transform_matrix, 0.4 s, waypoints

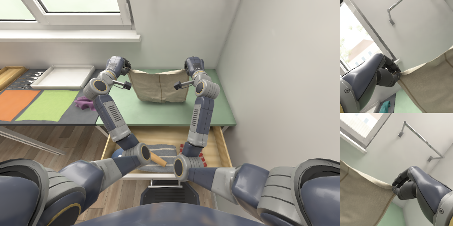R 642 -90 1073, 72 10 -69, 68 10 72, 0, tips 15 45 122, 21 57 126, 4 56 125, -12 49 121, -28 53 109. L 642 220 1075, 72 -12 -69, -68 11 -73, 0, tips 16 -45 122, 22 -57 126, 4 -55 124, -12 -56 121, -27 -53 110. Base. Head 0 54. Camera 107 1 1426, 58 0 -81, 0 -100 0
right matrix: -0.139 0.683 0.717 0.642 0.990 0.097 0.099 -0.090 -0.002 0.724 -0.690 1.073; gripper: 0.000; thumb: 0.015 0.045 0.122; index: 0.021 0.057 0.126; middle: 0.004 0.056 0.125; ring: -0.012 0.049 0.121; little: -0.028 0.053 0.109
left matrix: -0.159 -0.678 0.717 0.642 -0.987 0.110 -0.116 0.220 0.000 -0.726 -0.687 1.075; gripper: 0.000; thumb: 0.016 -0.045 0.122; index: 0.022 -0.057 0.126; middle: 0.004 -0.055 0.124; ring: -0.012 -0.056 0.121; little: -0.027 -0.053 0.110
base: 0.000 0.000 0.000
head: 0.000 0.948

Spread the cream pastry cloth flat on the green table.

right matrix: -0.139 0.662 0.737 0.670 0.990 0.092 0.104 -0.092 0.001 0.744 -0.668 1.103; thumb: 0.017 0.056 0.117; index: 0.020 0.045 0.122; middle: 0.004 0.053 0.124
left matrix: -0.135 -0.654 0.745 0.668 -0.991 0.086 -0.104 0.220 0.004 -0.752 -0.659 1.105; thumb: 0.017 -0.055 0.117; index: 0.021 -0.047 0.122; middle: 0.004 -0.053 0.123
